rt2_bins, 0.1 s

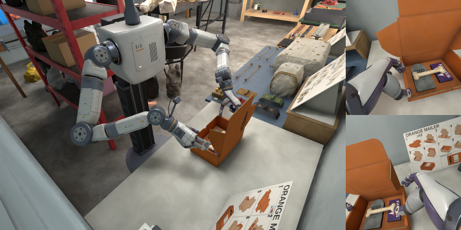R 557 -80 928, 25 72 -65, 94 -33 0, 69, tips 15 5 124, 24 89 125, 6 89 125, -10 40 66, -21 39 59. L 525 169 872, 4 -51 -86, -98 -17 6, 56, tips 15 -11 124, 24 -82 125, 6 -83 125, -10 -40 67, -22 -39 60. Base. Camera 901 -546 1555, -57 51 -65, 70 72 -5

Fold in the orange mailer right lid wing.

0 127 127 126 119 132 137 56 128 128 128 128 128 128 128 128 128 128 128 128 128 128 128 128 128 128 128 128 128 102 128 128 128 128 128 128 128 128 128 128 128 128 128 128 128 128 128 128
